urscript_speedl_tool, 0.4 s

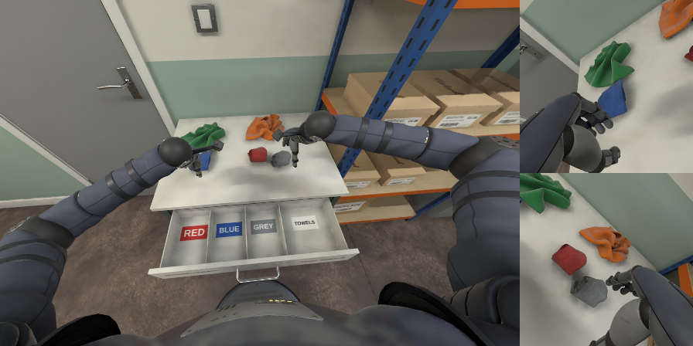R 113 464 457, 1 100 0, -21 1 98, 94, tips 15 -8 124, 21 102 126, 4 101 126, -13 102 122, -28 101 104. L -224 493 400, 0 100 0, 34 0 -94, 28, tips 15 -26 125, 21 -68 125, 4 -68 125, -13 -68 122, -27 -70 109. Base. Head -5 52. Camera 1406, 0 79 62, 100 0 0

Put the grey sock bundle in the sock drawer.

speedl(in_tool([0.007, 0.078, 0.039, -0.01, 0.01, -0.07]), a=5) # right
rq_move(4) # right
set_thumb([0.000, 0.000, 0.000]) # right
set_index([0.000, 0.000, 0.000]) # right
set_middle([0.000, 0.000, 0.000]) # right
set_ring([0.000, 0.000, 0.000]) # right
set_little([0.000, 0.000, 0.000]) # right
speedl(in_tool([0.000, 0.000, 0.000, 0.00, 0.00, 0.00]), a=5) # left
rq_move(183) # left
set_thumb([0.000, 0.000, 0.000]) # left
set_index([0.000, 0.000, 0.000]) # left
set_middle([0.000, 0.000, 0.000]) # left
set_ring([0.000, 0.000, 0.000]) # left
set_little([0.000, 0.000, 0.000]) # left
set_base([0.000, 0.000, 0.000])
set_head([0.00, 0.00])
